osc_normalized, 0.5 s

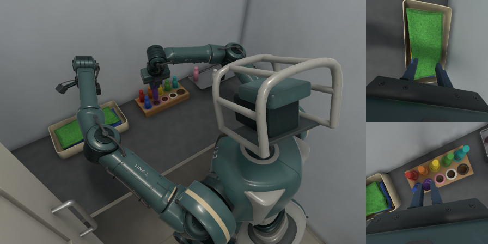R 568 -87 140, 35 -14 -93, -40 -92 -1, 18. L 647 189 155, 23 14 -96, 91 -39 16, 44. Base. Camera -73 391 781, 47 -47 -75, -72 -69 -2

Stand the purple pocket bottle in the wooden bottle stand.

[0.003, 0.002, -0.104, 0.000, 0.000, 0.000, 0.78, 0.000, 0.000, 0.000, 0.000, 0.000, 0.000, 0.20, 0.000, 0.000, 0.000]
